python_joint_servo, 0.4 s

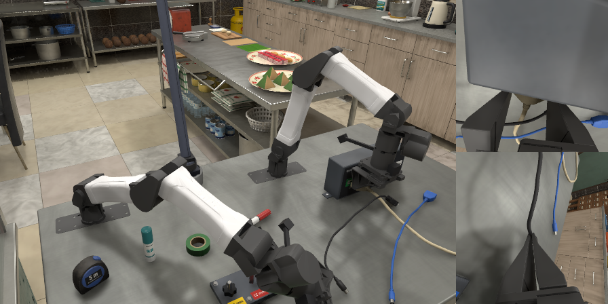R joints 33 68 44 21 50 74, 515 167 39, 12 84 -52, 32 46 83, 3. L joints -29 12 104 66 89 -22, 292 445 65, -2 -3 -100, -13 99 -2, 52. Camera 942 -262 679, -79 34 -50, 39 92 0
right.servo_j([0.580, 1.184, 0.769, 0.364, 0.878, 1.289])
right.gripper.move(0.003)
left.servo_j([-0.507, 0.214, 1.815, 1.145, 1.558, -0.380])
left.gripper.move(0.052)

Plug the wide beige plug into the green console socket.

right.gripper.move(0.000)
left.servo_j([-0.531, 0.211, 1.821, 1.131, 1.544, -0.384])
left.gripper.move(0.042)
